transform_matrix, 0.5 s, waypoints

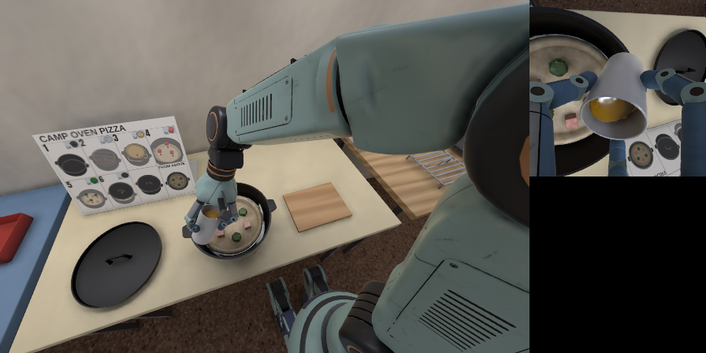R 273 268 190, -23 41 -88, 53 81 24, 51, tips 0 -32 146, 29 17 146, -30 17 146. Base. Camera 52 188 620, 58 -18 -79, -30 -95 0
matrix: -0.817 0.529 -0.229 0.273 0.413 0.814 0.408 0.268 0.402 0.239 -0.884 0.190; gripper: 0.051; thumb: 0.000 -0.032 0.146; index: 0.029 0.017 0.146; middle: -0.030 0.017 0.146
base: 0.000 0.000 0.000

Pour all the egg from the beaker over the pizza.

matrix: -0.735 0.578 -0.355 0.274 0.273 0.731 0.625 0.268 0.621 0.362 -0.695 0.181; gripper: 0.037; thumb: 0.000 -0.019 0.142; index: 0.012 0.008 0.140; middle: -0.012 0.007 0.140
